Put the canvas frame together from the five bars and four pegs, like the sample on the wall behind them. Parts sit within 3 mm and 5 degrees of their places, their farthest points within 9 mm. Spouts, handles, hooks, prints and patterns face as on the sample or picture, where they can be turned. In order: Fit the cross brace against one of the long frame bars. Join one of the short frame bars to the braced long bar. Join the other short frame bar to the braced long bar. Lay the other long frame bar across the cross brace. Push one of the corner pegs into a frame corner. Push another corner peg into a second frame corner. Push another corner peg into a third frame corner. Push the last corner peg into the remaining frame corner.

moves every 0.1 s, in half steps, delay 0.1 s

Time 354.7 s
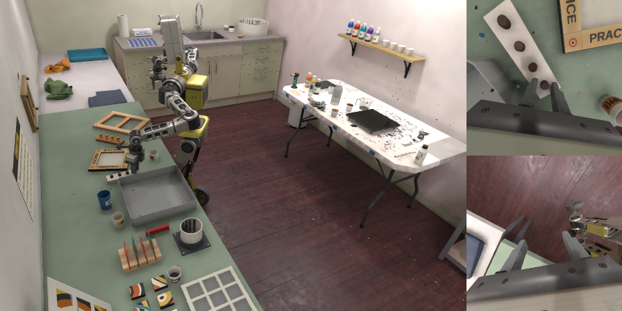C533 R375739828500600500596500471070e436679866 L387759598487599504527500596014e460689621

hold
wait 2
L500492500
L500484500e502504502
L500472500
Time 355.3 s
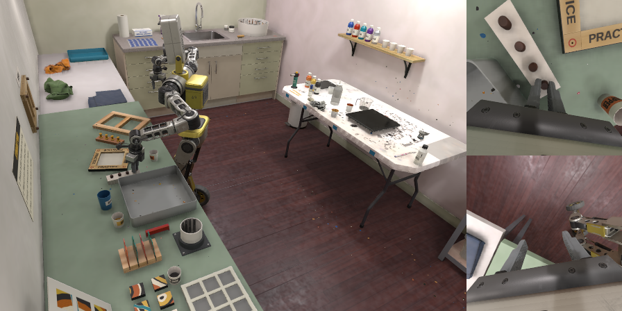C533 R375739828500600500596500471070e436679866 L387757598487599504527500596014e460689621

L496462503
L484448513
L464442526
L433458549
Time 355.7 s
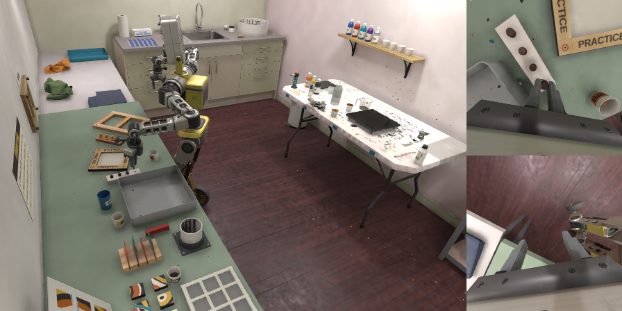C533 R375739828500600500596500471070e436680866 L383747601487599503527500596014e459686620

L408480568e429498461
L397494575e410508458
L395500578
L398500581
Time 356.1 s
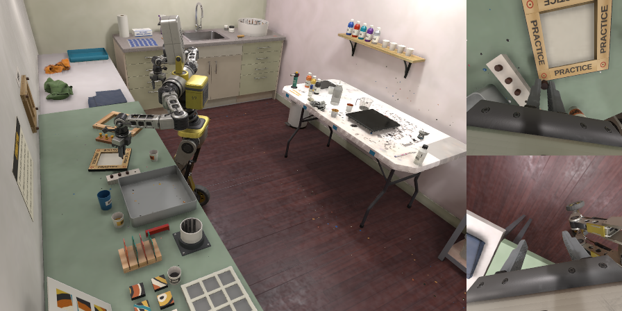C533 R375739828500600500596500471070e436679866 L362744617487599503527500596014e441686611

L400500583
L402500585
L405500586
L407500592
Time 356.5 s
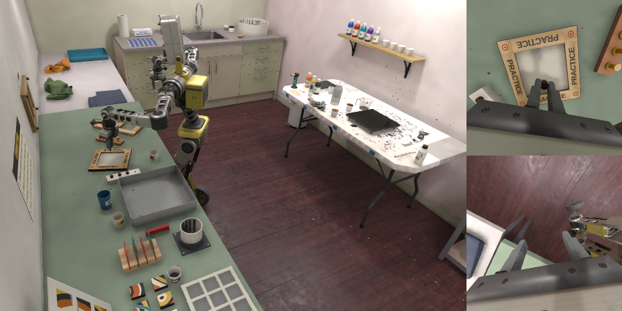C533 R375739828500600500596500471070e436679866 L340744635487599503527500596014e415685608

L412500595
L419498602
L426498607
L435500614e392496546
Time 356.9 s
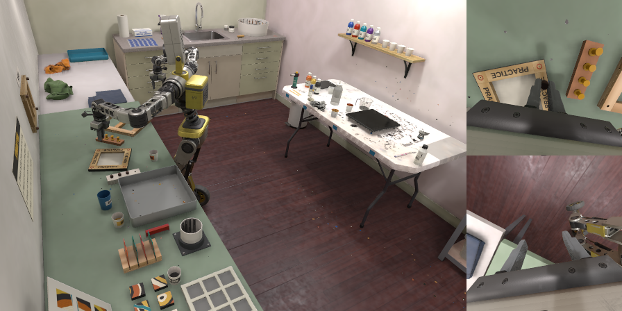C533 R375739828500600500596500471070e436679866 L322744657487599503527500596014e388686614

L444500616e397492555
L453498621e405494562
L461500624e412500569
L467500625e418500580
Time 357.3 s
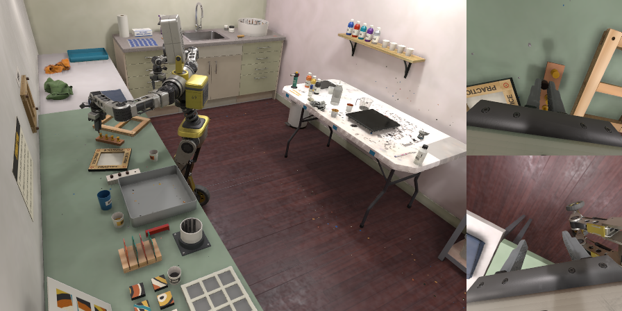C533 R375739828500600500596500471070e436679866 L311744683487599503527500596014e367685628

L472500626e425500585
L476498627e432498592
L480498629e441498597
L487500630e449502599
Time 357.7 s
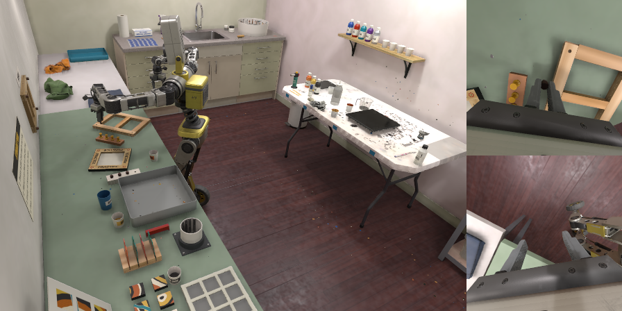C533 R375739828500600500596500471070e436679866 L306744711487599503527500596014e352684648

L491500631e458502606
L495500631e467500611
L497500630e476500615
L499500630e487502620
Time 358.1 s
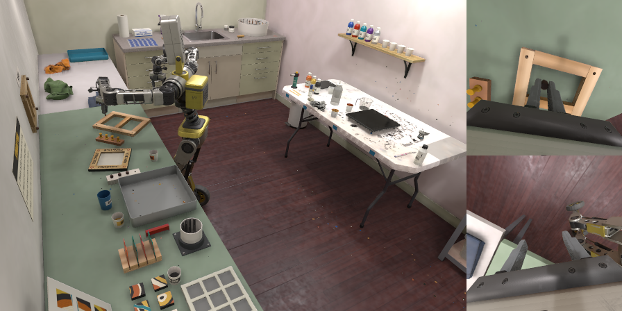C533 R375739828500600500596500471070e436680866 L304744739487599503527500596014e344685673

L498502628e500506624
L500516611e506512614
L499530591
L498532561
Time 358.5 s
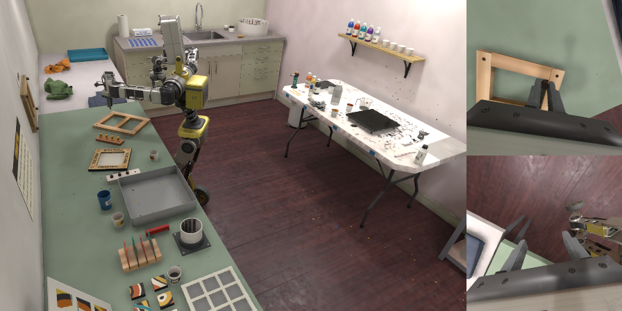C533 R375739828500600500596500471070e436680866 L304748763487599503527501596014e345687698

L499524535
L500512514
hold
hold
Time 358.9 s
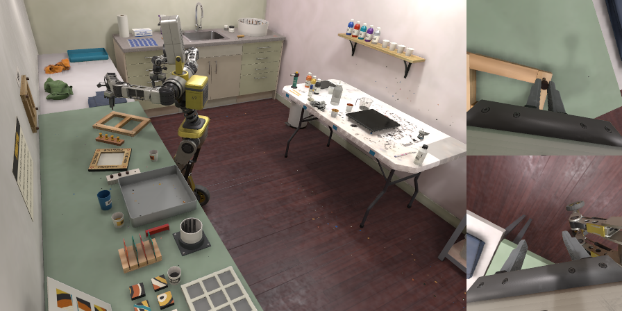C533 R375739828500600500596500471070e436680866 L304751768487599503527500596014e346689703

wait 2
L502510500499500494500
L504518499498500488500
L504522501
L502520502
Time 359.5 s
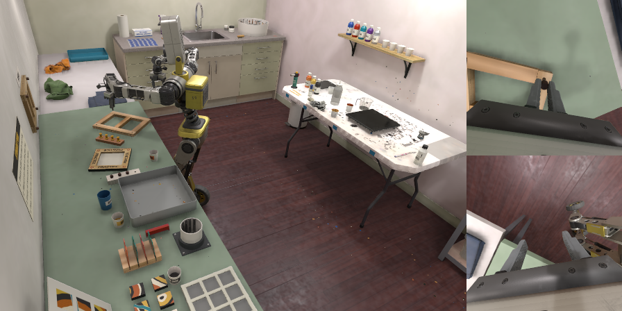C533 R375739828500600500596500471070e436680866 L305753768492600503527500596014e347692706

L500516500
L500514498
L500512500
L500508500
